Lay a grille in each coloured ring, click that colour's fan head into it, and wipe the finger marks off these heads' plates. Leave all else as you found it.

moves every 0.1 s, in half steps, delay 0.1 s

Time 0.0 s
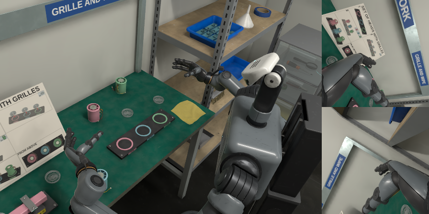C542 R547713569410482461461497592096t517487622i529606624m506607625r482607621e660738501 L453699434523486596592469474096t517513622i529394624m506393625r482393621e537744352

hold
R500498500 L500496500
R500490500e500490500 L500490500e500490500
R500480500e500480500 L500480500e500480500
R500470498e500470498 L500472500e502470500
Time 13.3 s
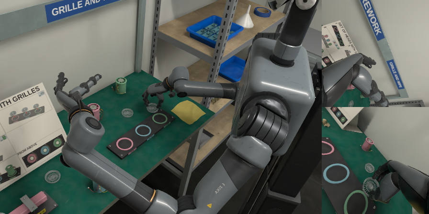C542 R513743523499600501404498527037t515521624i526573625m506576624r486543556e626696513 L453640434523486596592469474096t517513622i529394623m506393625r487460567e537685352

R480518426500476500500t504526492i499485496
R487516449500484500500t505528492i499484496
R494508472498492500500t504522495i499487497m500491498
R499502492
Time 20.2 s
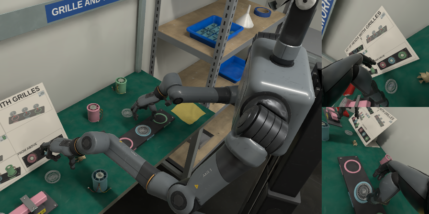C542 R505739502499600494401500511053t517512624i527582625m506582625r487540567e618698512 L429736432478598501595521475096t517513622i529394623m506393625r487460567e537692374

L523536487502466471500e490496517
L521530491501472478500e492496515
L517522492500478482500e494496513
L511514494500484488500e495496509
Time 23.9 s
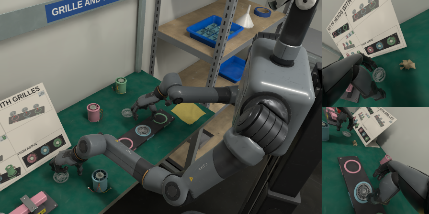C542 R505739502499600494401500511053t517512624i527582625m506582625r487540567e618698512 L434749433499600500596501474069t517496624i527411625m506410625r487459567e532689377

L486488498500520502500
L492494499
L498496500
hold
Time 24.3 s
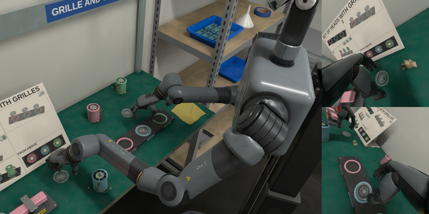C542 R505739502499600494401500511053t517512624i527582625m506582625r487540567e618698512 L432748433498600500594502465069t517496624i527411625m506410625r487459567e530688375

hold
hold
L492514503t500497500i500504500m500505500
L485528506
L483536508m500504500
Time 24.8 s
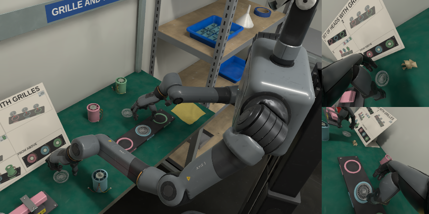C542 R505739502499600494401500511053t517512624i527582625m506582625r487540567e618698512 L430750433498600500594502465066t517495624i527412625m506413625r487459567e529687378

L483540508500502500500t500497500
L489534506t500495500i500503500m500503500r500500499
L496522501t500500499i500501500m500500499r500501500
L500512500t500498500i500502500m500501500
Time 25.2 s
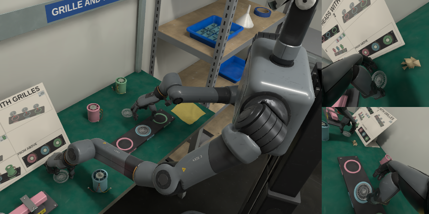C542 R505739503500600494401500511053t517512624i527582625m506582625r487540567e618698512 L427757435498600500593502464059t517491624i527416625m506416625r487459566e526685384

Lt500501500i500499500m500498500
hold
Lm500499500
Lt500498500i500503500m500503500
Lt500496500i500505500m500505500
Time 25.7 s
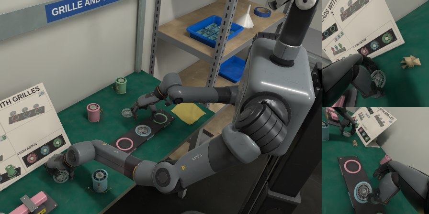C542 R505739502499600494401500511053t517512624i527582625m506582625r487540567e618698512 L427758435498600500593502464059t517491624i527416625m506415624r487460567e526685384

Lm500505500
Lt500496500i500505500m500505500
Lt500496500i500505500m500505500
Lt500496500i500505500m500500501
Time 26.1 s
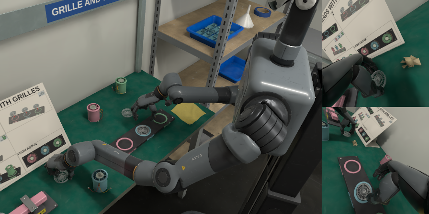C542 R505739502499600494401500511053t517512624i527582625m506582625r487540567e618698512 L427758435498600500593502464049t517487624i526422625m506421624r487460567e526685384

Lt500501500i500505500m500499500
Lt500495499i500503499m500503499
Lt500494499m500504499r500499498
Lt500493499i500503499m500505499
Lt500494500r500500498
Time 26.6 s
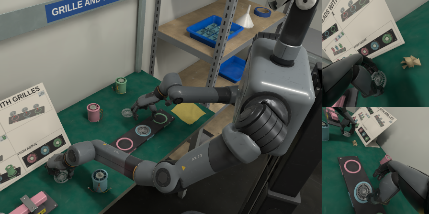C542 R505739502499600494401500511053t517512624i527582625m506582625r487540567e618698512 L427758435498600500593502465044t517484623i526426624m506422624r487460566e526685384

Lt500494499i500503500m500505499r500500498
Lt500494499m500505499r500500498
R498500502t500497500i500502500m500503500 Lt500494499i500503500m500506499
R488504520500504500500t500492500i501508500m500508500 L502502498t501493500r500500498
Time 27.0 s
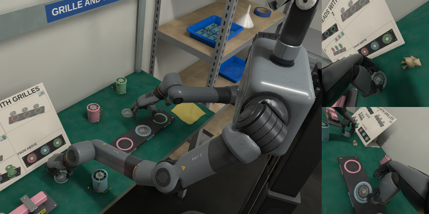C542 R505739502499600494401500511053t517512624i527582625m506582625r487540567e618698512 L427758435498600500593502465040t517481623i526427624m506423624r487459563e526685384

R477510539502510500500t500487500i501513500m500513500 L502500498t501492500i500504500m500507499
R464518561504514499500t500488500i501512500m500512500 L500498500t501491499
R455522576506518501500m500507500 L498496502t501490498i500505499m500507498r500499499
R452522583506520501500 L498484502t501489498m500508498
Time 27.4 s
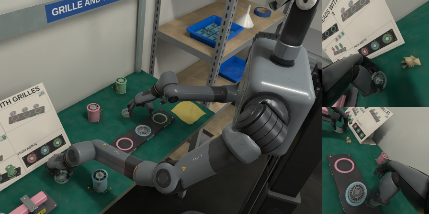C542 R499742513499600496402500519079t517499624i528595625m506595625r487540567e611698513 L427758434498600500594502465039t517481624i526427625m506423625r487459562e526685384

R456520580506520501500 L500468500t501487498i500505499r500499499e497498478
R464514563506516501500 L502446500
R475510544504510501500 L500428498t501485497i500506499m500509498r500500499
R489504522 L500432498t501484497i500507499
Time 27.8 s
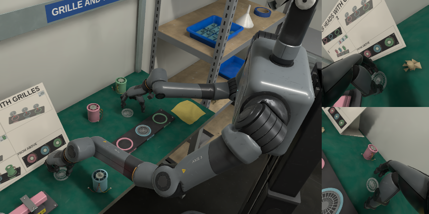C542 R489746528499600500405499532082t517497624i528596625m506596625r487540567e602698515 L427749435498600500593502465039t517481624i526428624m506424625r487458561e526685378

L500448500t502483496m500510497r500500499
L500472500t502482496i499508498
R500502500 Lt502481496m500511497r500500499
L500500500t502480496i499509498
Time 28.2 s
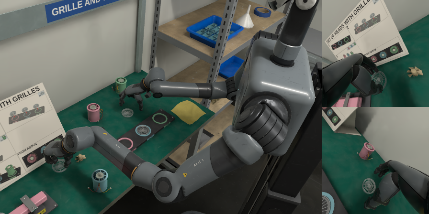C542 R489747530498600500406498533082t517497624i528596625m506596625r487540567e602698515 L427739434498600500593502464039t516481623i526428624m506424625r487458560e526684376

R500500500 Lt503479495m500512497r500500499
Lt503477495i499510498r500499499
hold
R500502500t500502500i500499500m500497500 Lt503475494m500513496r500499499
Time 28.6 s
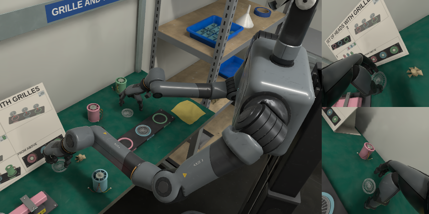C542 R489747530498600500406498533082t517497624i528596625m506596625r487540567e602698515 L427739434498600500593502464039t516481624i526428625m506424625r487458558e526684376

R493512505t500507500i499493500m500492500 Lt503475493i499511497m500514496
R485524508t500511500i499489500m500490500 Lt503474493i499512497r500500499
R481536510t500503500i500499500m500499500 Lt504473492m500515495
R481542510t501514500i500495500m500494499r500500498
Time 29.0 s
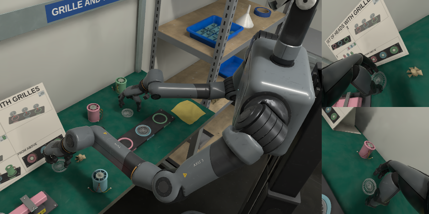C542 R486752532498600500406499533065t517506624i527588625m506588625r487540567e599698515 L427739434498600500593502464039t515481623i526428624m506423625r486457557e526684376

R489536507t500502500i500498500m500497500r500500501
R496524502t500502500i500497500r500500501
R500512500t500501499m500498500r500500501
R502504500t500513499i500495500m500494499r500500497
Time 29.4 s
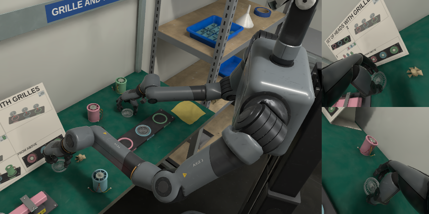C542 R484758533498600500406498533059t517510624i527586625m506585625r487540567e596698514 L427739434498600500593502464039t515481623i526428624m506423625r486457557e526684376

Rt500499500i500501500m500499500r500500499
Ri500500499m500502500
Rt500492500r500500502
R500500500r500500501
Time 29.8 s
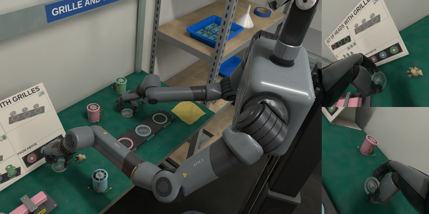C542 R484758533498600500406498533058t517510624i527585624m506584624r487540566e596698514 L427740434498600500593502464039t515481623i526428624m506423625r486457557e526684376

Rt500504500i500496500m500495500
Ri499494500m500495500
Rt500505500m500495500
Rt500504500i500495500m500495500
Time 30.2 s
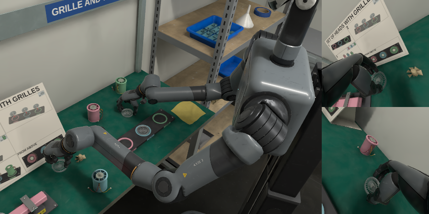C542 R484758533498600500406498533050t517513624i527580624m506580624r487540567e596698514 L427739434498600500593502464039t515481623i526428624m506423625r486457557e526684376

Rt500504500i500495500m500495500
Rt500504500i500495500m500495500
Rt500499500i500496500m500501500
Ri500496500
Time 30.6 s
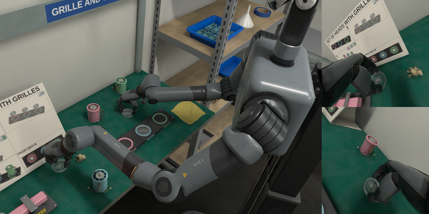C542 R484758533498600500406498533044t517516624i526575624m506577625r487540567e596698514 L427739434498600500593502464039t515481623i526428624m506423625r486457557e526684376

Ri500496500
Rt500501500i500501500m500499500
Rt501512499i500496500m500494499r500500499
Rt502524495i499491498m500489497r500500497
Rt503533491i499485496m500485495
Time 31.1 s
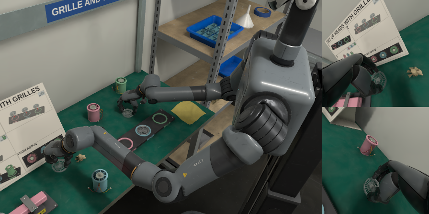C542 R484758533498600500406498533039t517519624i526573625m506576624r487540566e596698514 L427739434498600500593502464039t515481623i526428624m506423625r486457557e526684376

Rt502529492r500500497
Rt502523494i499489497m500488497r500500497
Rr500500497
Rt503526493i499487497m500487496r500500497
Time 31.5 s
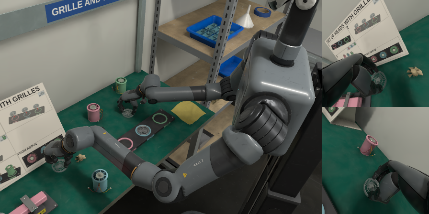C542 R484758533498600500406498533039t516519624i526573624m506576624r487540562e596698514 L427739434498600500593502464039t515481623i526428624m506423625r486457557e526684376

Ri499488497r500500497
Rt502521495i499490498m500489497
Rt502523494i499489498r500501498
R500498502t503526493i499487497m500487496r500501498
Rt503529492i499486497m500486496
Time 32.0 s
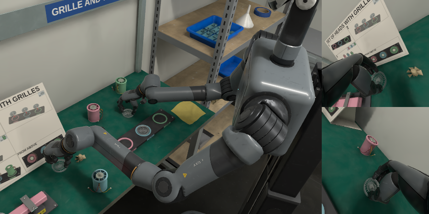C542 R484758533498600500406498533039t516519624i526573625m506576624r487541558e596698514 L427739434498600500593502464039t515481623i526428624m506423625r486457557e526684376

R500496500t503523494i499489497m500488497r500501498
R500490498t502520495i499491498m500490497
R500482500r500501499
R506468499500502500500r500501500
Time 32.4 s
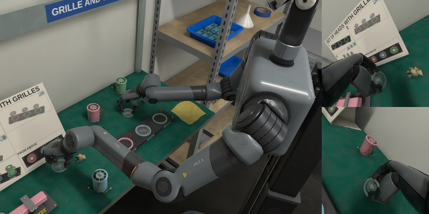C542 R484756533498600500406498533039t516519623i526572625m506576624r487542556e597698514 L427739434498600500593502464039t515481623i526428624m506423625r486457557e526684376

R520450495
R541444491500502500500
R567452485500504500500t503521495i499490498m500489497e569500503
R584470481500504500500t503525494i499488498m500488497
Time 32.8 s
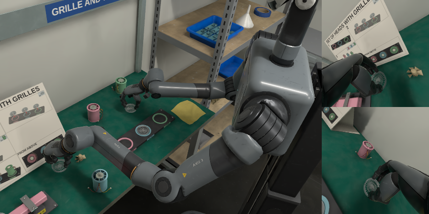C542 R491746531498600500406498535039t515519623i526572625m506576624r486543556e607698515 L427740434498600500593502464039t515481623i526428624m506423625r486457557e526684376

R590492480500504498500t504528492i499487497m500486496
R582508481500504498500t504529492i499486497
R561516486i499486496
R537514491500502500500
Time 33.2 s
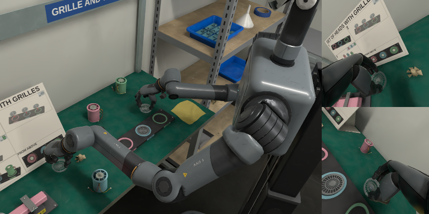C542 R509745528498600501407498538039t515519623i526572625m506576624r486543556e623697511 L428739434498600500593502464039t515481623i526428624m506423625r486457557e526684376

R516506496t504527493i499487497
Rt503520495i499491497m500490497
R500502500500500498500
Ri499491498
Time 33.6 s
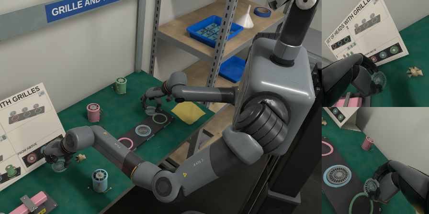C542 R512746527498600501408498538039t515519624i526572624m506576624r486543556e625697510 L427739434498600500593502464039t515481623i526428624m506423625r486457557e526684376

hold
hold
R522510495
R543520488498500500500
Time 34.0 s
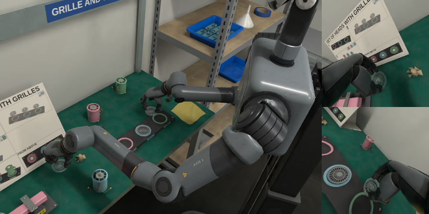C542 R513746527498600501408498538039t515519623i526572625m506576624r486543556e627697509 L427740434498600500593502464039t515481623i526428624m506423625r486457557e526684376

R553526485
R551528487498500500500
R531528492
R510520497
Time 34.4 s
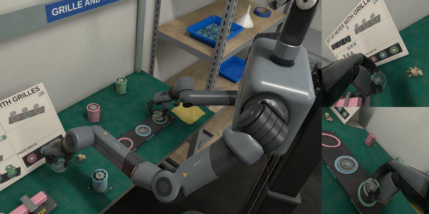C542 R524752524498600499408499538039t515519623i526572625m506576624r486543556e636695506 L428739434498600500593502464039t515481623i526428624m506423625r486457557e526684376

R500510500
hold
R500500500
hold
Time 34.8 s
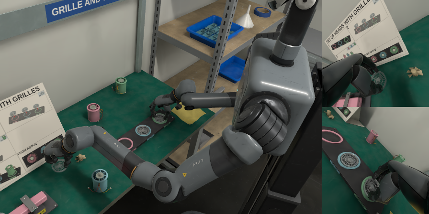C542 R524754524499600499408499538039t515519623i526572625m506576624r486543556e636695505 L427740434498600500593502464039t515481623i526428624m506423625r486457557e526684376

L504498503
Rt502513498i500495499m500494499r500499502 L518494516500504500500
Rt502502500i500503500m500500499r500497506 L538490531500510500500
Rt501494500i501508500m500505500r500498506 L561486549500516500500
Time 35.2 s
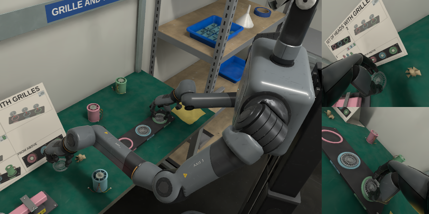C542 R524754524499600499408499538039t516519623i526572625m506576624r487542557e635695505 L430739437498600500593502462039t515481623i526428624m506423625r486457557e528686375

Rt501492500i501509500m500506500r500499506 L576488561500520500500
Rt501491500r500500506 L581496568500522500500
Rm500502500 L581506568500522498500
Rt500499500 L581516566500520498500
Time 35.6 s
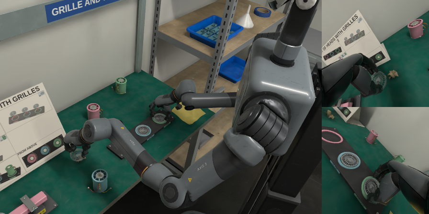C542 R524754524499600499408499538053t517512623i527581625m506582624r487540566e635695505 L447737450498600500586502449039t515481623i526428624m506423625r486458557e534690375

R500500500 L581520566502520500500
L581522566502522500500e519514510
Rt500501500 L581524566500522498500e516510512
L579524564500522498500
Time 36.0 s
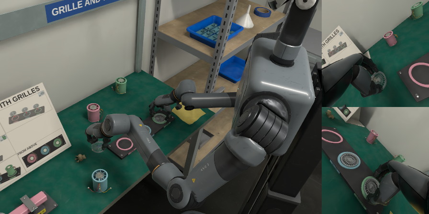C542 R524754524499600499408499538054t517511623i527582625m506582624r487540567e635695505 L465742465498600501576502436039t515481623i526428624m506423625r486457557e539693377

R500498500 L577522563500520500500
R500486500 L563518550500516500500
R500468500 L543514535502512500500
R500452500 L522506517
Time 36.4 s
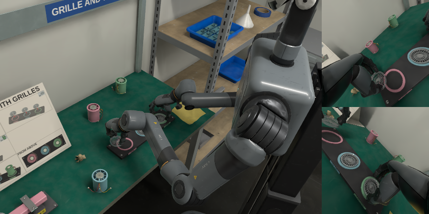C542 R524752524498600499408499538053t517512623i527582625m506582624r487540567e636695506 L480746477498600501567502426039t515481623i526428624m506423625r486457557e542695381

R500444498
R500450498
R500464500
R500480502
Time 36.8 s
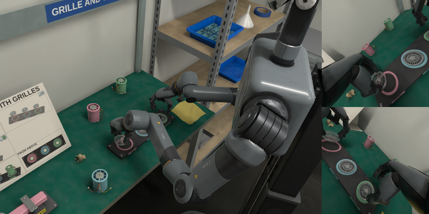C542 R524741524498600499408499538053t517512623i527582625m506582624r487540567e637694508 L482747479498600502566502425039t515481623i526428624m506423625r486457557e542695381

hold
hold
hold
L509512505
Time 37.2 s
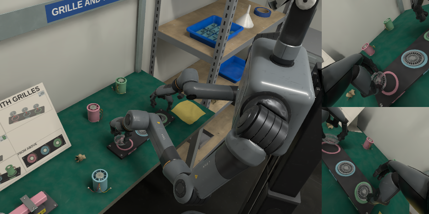C542 R524740524499600499408499538053t517512623i527582625m506582624r487540567e637694508 L481747479498600502566502425039t515481623i526428624m506423625r486457557e542695381

L519524510
L521530509
R500500500 L517528508e500500500
L509522505e489496493
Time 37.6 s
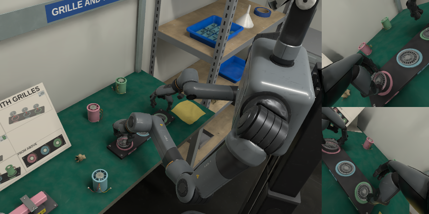C542 R524740524499600499408499538053t517512623i527582625m506582624r487540567e637694508 L485753481498600502566502425039t515481623i526428624m506423625r486457557e544696383

L502514500e487494494
L500508498
L500504500502500500500
hold
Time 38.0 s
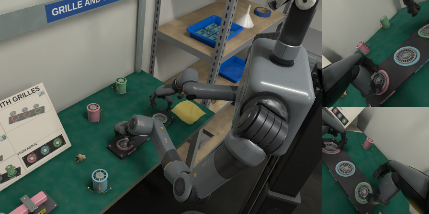C542 R524740524499600499408499538053t517512623i527582625m506582624r487540567e637694508 L485755481498600502566503425039t515481623i526428624m506424625r486457557e542695382

hold
R474494501495504505500t500497500i500503500m500503500 L500500500t504473493r500500499
R446488501489508507500t500492500i501508500m500508500 Lt503480496i500507498m500510497r500501501
R422484502483510510500t500486500i501513500m500513500 Lt502495499i500498500m500502499r500501505
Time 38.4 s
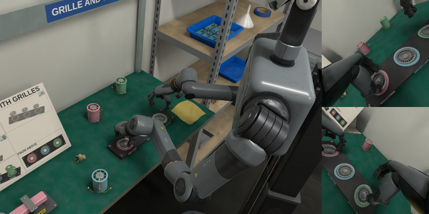C542 R518738524496600495409498541059t517509623i527585625m506585624r487540567e632696508 L486755481498600502566503425039t515481623i526428624m506424625r487458557e543695382

R406484504477514513500t500484500i501515500m500515500e422520508 Lt502506500i501491500m500496500r500503507
R398484505476516515500t500489500 Lt502508500i501490500m500495500r500502507
R396488503478514515500 Lt501509500m500494500r500501505
R396492503478514517500 Lt501507500i500497500m500497500
